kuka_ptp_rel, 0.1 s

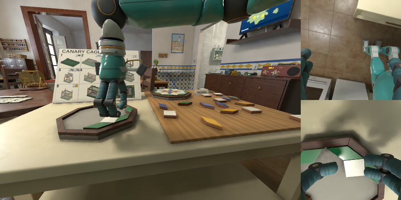R joints 117 47 -83 103 94 -82 -74, 474 -33 42, 0 1 -100, -91 41 0, 38, tips 0 -28 129, 12 27 131, -12 27 131. L joints 146 119 -78 131 -53 112 -40, 289 357 268, 0 -1 -100, 0 -100 1, 126, tips 0 75 145, 12 -74 147, -12 -74 147. Torso joints 368. Base. Head -19 16. Camera 182 -30 158, 91 -31 -27, -32 -95 0

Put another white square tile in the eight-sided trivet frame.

R: PTP_REL {A1 -0.19, A2 3.80, A3 -0.38, A4 2.89, A5 0.15, A6 0.53, A7 2.87}
R: GRIP(38.8)
L: PTP_REL {A1 0.12, A2 -0.01, A3 0.13, A4 -0.09, A5 0.11, A6 0.16, A7 0.03}
SET_torso({t1 -0.8})
